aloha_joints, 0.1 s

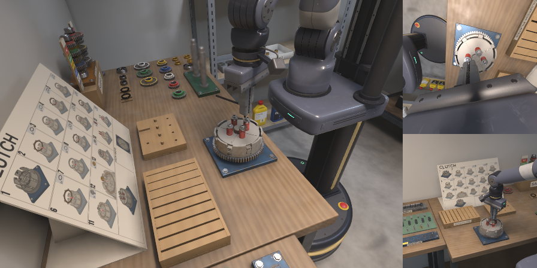R joints -29 21 98 0 60 -90, 400 186 1017, 1 0 -100, 88 48 1, 4. Torso joints 525. Base. Camera 635 631 1344, -20 -75 -63, -95 31 -8
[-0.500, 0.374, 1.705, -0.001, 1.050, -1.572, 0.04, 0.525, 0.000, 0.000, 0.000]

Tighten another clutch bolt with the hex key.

[-0.504, 0.366, 1.715, 0.003, 1.056, -1.584, 0.00, 0.525, 0.000, 0.000, 0.000]
